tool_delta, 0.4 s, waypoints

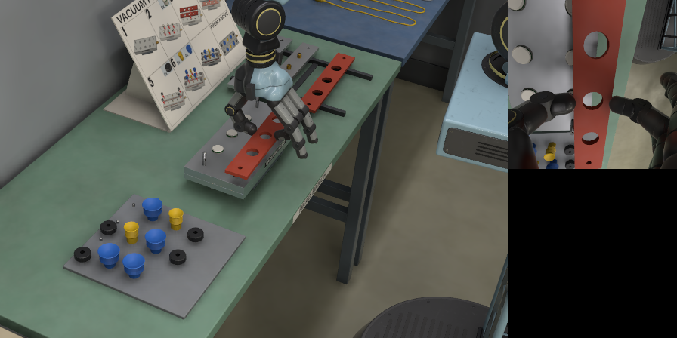R 77 1025 1418, 11 99 -6, 90 -12 -41, 40, tips 0 -33 159, 30 95 176, 0 31 161, -30 95 176. Base. Camera 1144, 3 62 78, 100 -5 0

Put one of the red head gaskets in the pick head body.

R541477506500500503486t500510496i500501500m500483492r500501500 B500500500
